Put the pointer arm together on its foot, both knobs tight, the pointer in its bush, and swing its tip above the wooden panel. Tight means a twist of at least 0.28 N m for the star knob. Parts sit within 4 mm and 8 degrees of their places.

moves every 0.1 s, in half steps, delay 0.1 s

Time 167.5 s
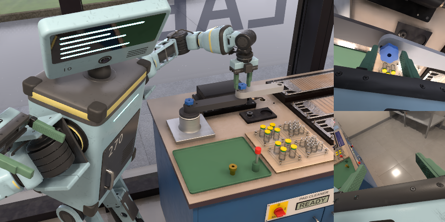C532 R437607379588543479478496403110e346645375 L576671569501600500585499553049e508630603

L500500500500386500500
L500502500500386500500
L500500500500386500500
L500500500500386500500e499492502
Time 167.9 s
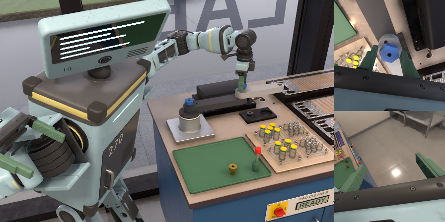C532 R437607379588543479478496403110e346645375 L576671569501600500516500599049e508630603

L500500500500384500500
L500498500500384500500
L500502500499386502500
L500500500500386500500
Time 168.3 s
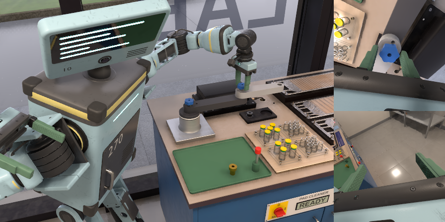C532 R437607379588543479478496403110e346645375 L576671569501600500436501577049e508629603

L500500500500386500500
L500500500500388500500
L500500500500392500500
L500500500500406500460
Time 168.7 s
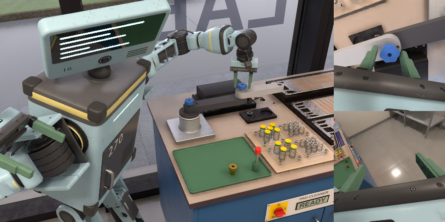C532 R437607379588543479478496403110e346645375 L576671569500600499400500504049e508630603

L500500500500442500460
L500500500500478500460
L500500500500498500490
L500500500500502500490
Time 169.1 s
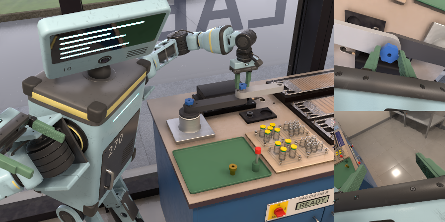C532 R437607379588543479478496403110e346645375 L576671569501600499405500469038e508630603

L500500500500500500490
hold
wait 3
L500500500500540500500
L500500500500582500500e499494502
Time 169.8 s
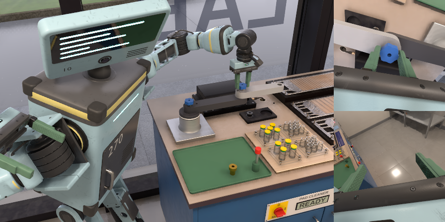C532 R437607379588543479478496403110e346645375 L576671569501600499402500479038e508630603

L500500500500604500500
L500500500500610500500
L500500500500614500500
L500500500500614500500
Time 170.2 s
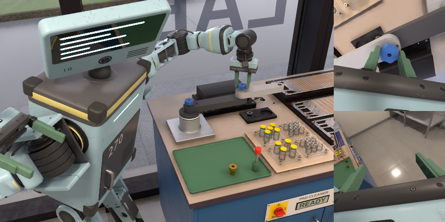C532 R437607379588543479478496403110e346645375 L576671569500600500417501556038e508630603

L500500500500614500500
L500500500498614499500
L502500501498616499500
L502500501500616500500e500496500
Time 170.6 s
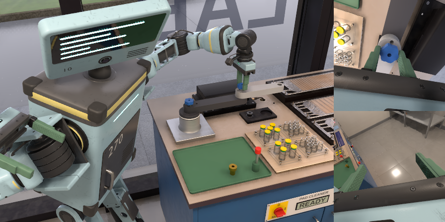C532 R437607379588543479478496403110e346645375 L576671569500600500488500599038e508630603

L500500500500614500500
L500500500498614499500
L500500500500614500500
L500500500500616500500
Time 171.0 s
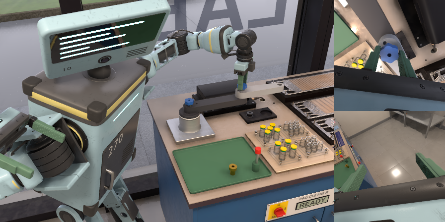C532 R437607379588543479478496403110e346645375 L576671569501600500567499575038e508630603

L500500500498616499500
L500500500500614500500e499494502
L500500500500614500500
L500500500499616502500
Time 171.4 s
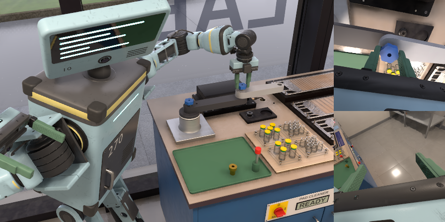C532 R437607379588543479478496403110e346645375 L576671569501600500600499498038e508630603

L500500500499614502500
L500500500500614500500
L500500500499616502500
L500500500499616502500
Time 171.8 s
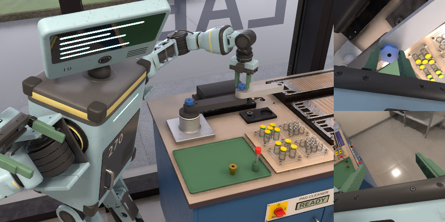C532 R437607379588543479478496403110e346645375 L576671569501600500564499423038e508630603

L500500500500614500500
L500500500500606500500e499492502
L500500500500594500500
L500500500500558500500
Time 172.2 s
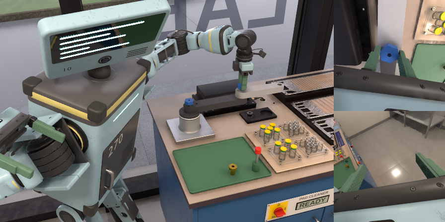C532 R437607379588543479478496403110e346645375 L576671569501600500492500400038e508629603

hold
L500500500500504500500
hold
hold
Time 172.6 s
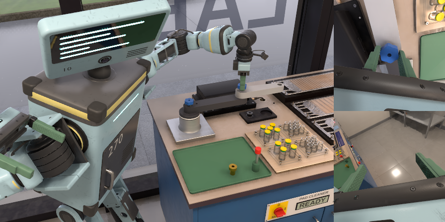C532 R437607379588543479478496403110e346645375 L576671569501600500482500402038e508630603

L500500500500500500514
L500500500500500500511
hold
hold
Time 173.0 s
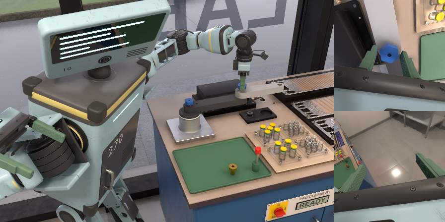C532 R437607379588543479478496403110e346645375 L576671569501600500482500402049e508630603

L500500500500496500500
L500500500500482500500
L500500500500462500500
L500500500500428500500
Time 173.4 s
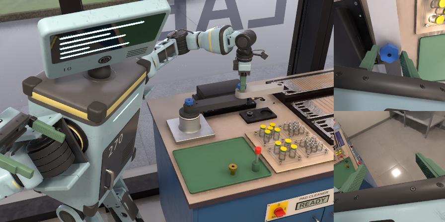C532 R437607379588543479478496403110e346645375 L576671569501600500496500400049e508630603

L500500500500400500500
L500500500500388500500
L500502500500386500500
L500500500500386500500
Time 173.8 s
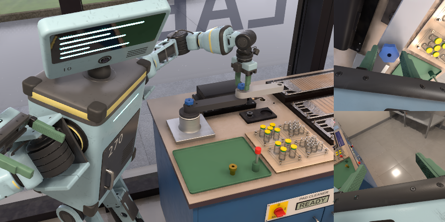C532 R437607379588543479478496403110e346645375 L576671569501600500568499427049e508630603

L500500500500386500500
L500500500500384500500
L500500500500384500500e499492502
L500500500499386502500
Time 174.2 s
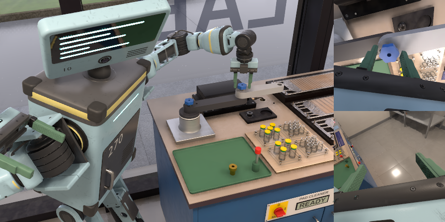C532 R437607379588543479478496403110e346645375 L576672569501600500600499504049e508630603

L500498500500386500500
L500502500502384501500
L500500500500386500500
L500498500500386500500
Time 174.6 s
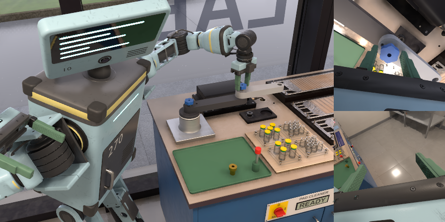C532 R437607379588543479478496403110e346645375 L577671569501600500563499578049e508630603

L499500502500384500500
L500500500500386500500
L500500500500386500500
L500500500500386500500e499492502
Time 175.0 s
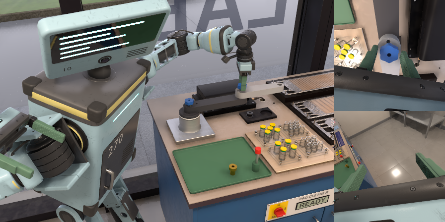C532 R437607379588543479478496403110e346645375 L576671569501600500483500598049e508630603

L500500500500386500500
L500500500500384500500
L500502500500384500500
L500500500500386500500
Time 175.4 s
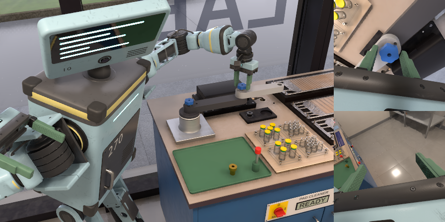C532 R437607379588543479478496403110e346645375 L576671569501600500414501551049e508630603

L500500500500386500500
L500500500500388500500
L500500500500412500500
L500500500500442500460
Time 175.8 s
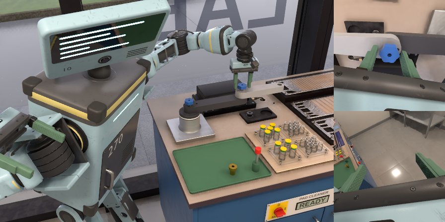C532 R437607379588543479478496403110e346645375 L576671569501600499403500477049e508630603

L500500500500470500460
L500500500500490500460
L500500500501500498490
L500500500501500498490
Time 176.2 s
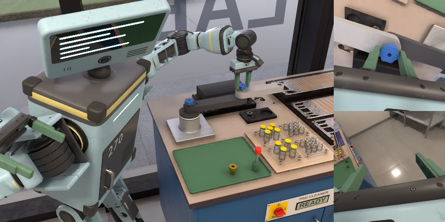C532 R437607379588543479478496403110e346645375 L576671569501600500407500464041e508630603

L500500500500500500490
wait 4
L500500500500518500500
L500500500500542500500
L500500500500572500500
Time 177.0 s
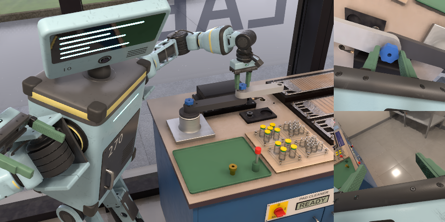C532 R437607379588543479478496403110e346645375 L576671569501600500404501473041e508630603

L500500500500598500500e499492502
L500500500500612500500
L500500500500616500500
L500500500500616500500
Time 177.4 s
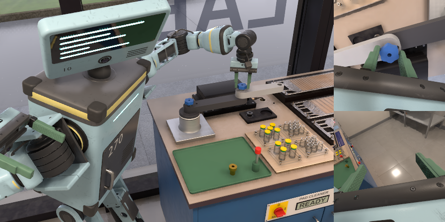C532 R437607379588543479478496403110e346645375 L576671569501600500410501544041e508629603

L500500500500614500500
L500500500498614499500
L500500500498614499500
L500500500500614500500
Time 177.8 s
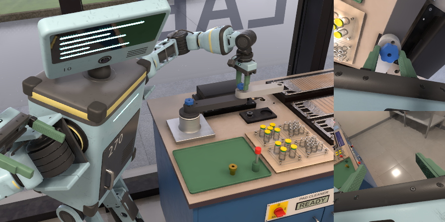C532 R437607379588543479478496403110e346645375 L576671569501600500474500597041e508630603

L500500500500614500500
L500500500499616502500
L500500500499616502500e499492502
L500500500499614502500
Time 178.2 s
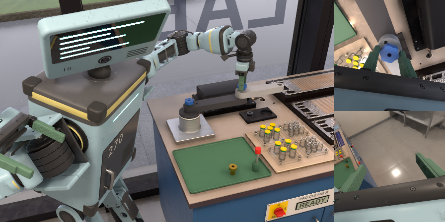C532 R437607379588543479478496403110e346645374 L576672569501600500556499583041e508630603

L500500500499614502500
L500500500499616502500
L500500500499616502500
L500500500499614502500
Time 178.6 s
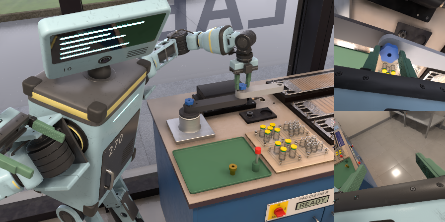C532 R437607379588543479478496403110e346645374 L576672569501600500599499512041e508630603

L500500500499614502500
L500500500499616502500
L500500500499614502500
L500500500500614500500e499492502
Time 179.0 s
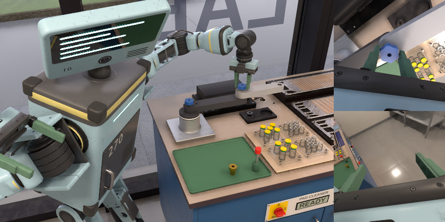C532 R437607379588543479478496403110e346645374 L576672569501600500574499433041e508631603

L500500500500614500500
L500500500500612500500
L500500500500590500500
L500500500500560500500
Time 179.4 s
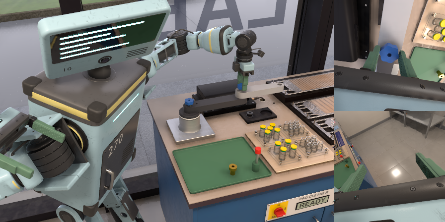C532 R437607379588543479478496403110e346645374 L576672569501600500502500400041e508630603

L500500500500530500500
hold
hold
L500500500500500500514
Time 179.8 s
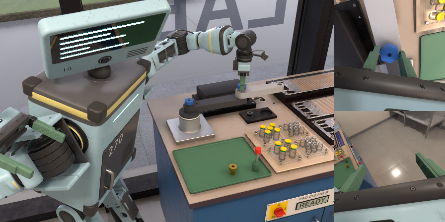C532 R437607379588543479478496403110e346645374 L576672569501600500482500402041e508630603

L500500500500500500508
hold
hold
L500500500500496500500
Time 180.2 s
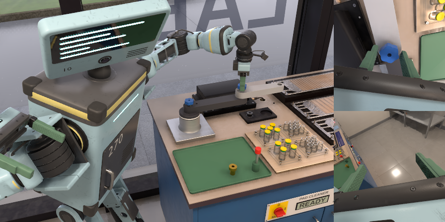C532 R437607379588543479478496403110e346645374 L576672569501600500482500402049e508630603

L500500500500474500500
L500500500500448500500
L500500500500418500500
L500500500500398500500
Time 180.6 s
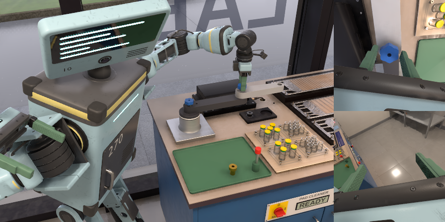C532 R437607379588543479478496403110e346645374 L576672569501600500510499400049e508630603

L500500500500388500500
L500500500500386500500
L500502500502386501500
L500500500502386501500e503496499
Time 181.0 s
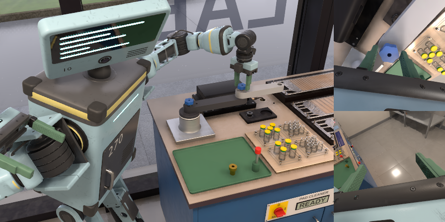C532 R437607379588543479478496403110e346645374 L576672569501600500580499440049e508631603

L500500500500384500500
L500498500500384500500
L500500500500386500500
L500500500500386500500
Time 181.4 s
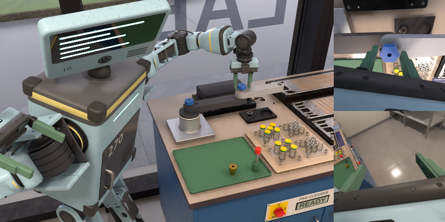C532 R437607379588543479478496403110e346645374 L576672569501600500598499521049e508630603

L500500500500384500500e499492502
L500500500500384500500
L502498501500386500500
L500502500500386500500
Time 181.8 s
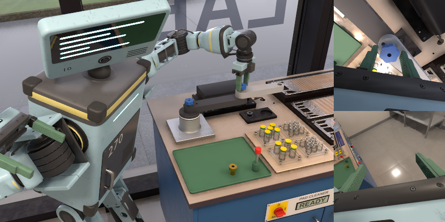C532 R437607379588543479478496403110e346645374 L576671569501600500548500588049e508630603

L500502500500386500500
L500500500500386500500
L500500500500386500500
L500500500500384500500
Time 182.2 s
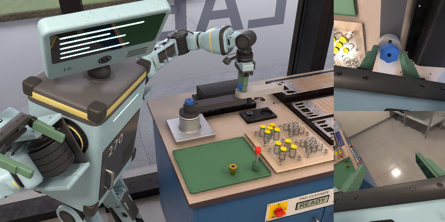C532 R437607379588543479478496403110e346645374 L576672569501600500466500594049e508630603

L500500500500384500500
L500500500500386500500
L500500500500388500500e499494502
L500500500500402500500
